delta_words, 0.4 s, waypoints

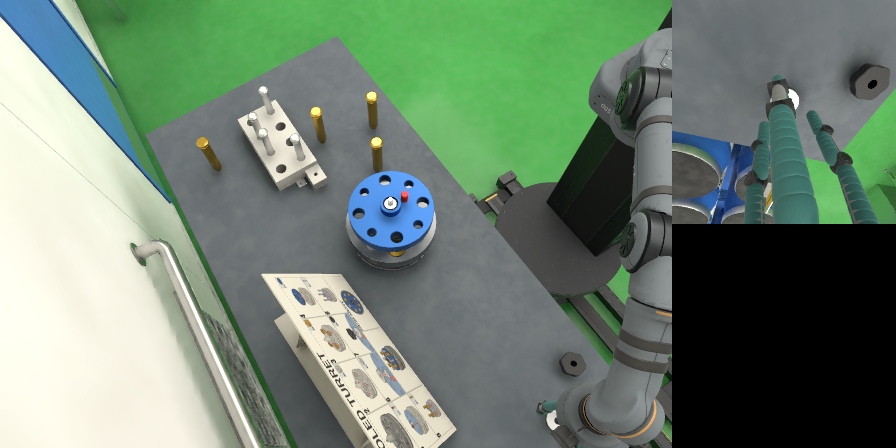R 328 1080 58, 0 100 1, -7 -1 100, 64. Base. Camera 1122, -10 90 42, 99 11 0

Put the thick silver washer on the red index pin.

R right 2 down 25 away 1 close 9 B500499500
